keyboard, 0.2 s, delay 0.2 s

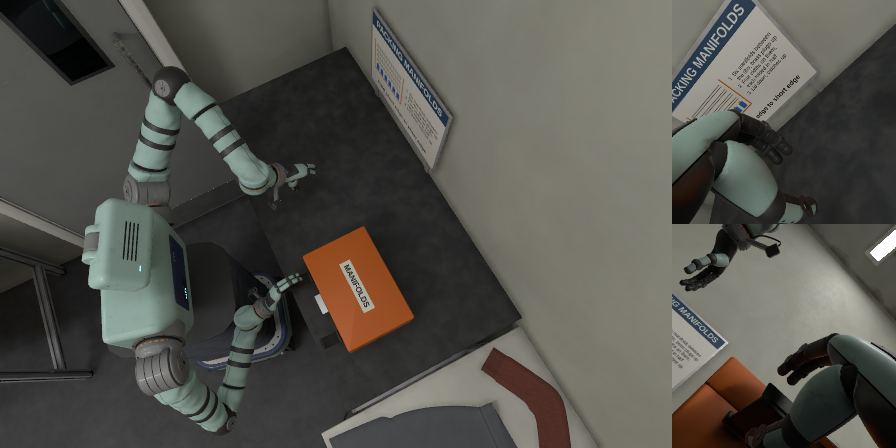R -204 1224 250, 84 21 50, 18 -98 11, 55, tips 12 5 105, 18 73 106, 3 73 105. L -169 1098 516, 12 99 7, -82 14 -56, 44, tips 12 -11 104, 18 -68 105, 3 -68 105. Base. Camera 1319, -7 94 33, 100 7 0

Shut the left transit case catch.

R> d1 r9 w1 x1 L> x1
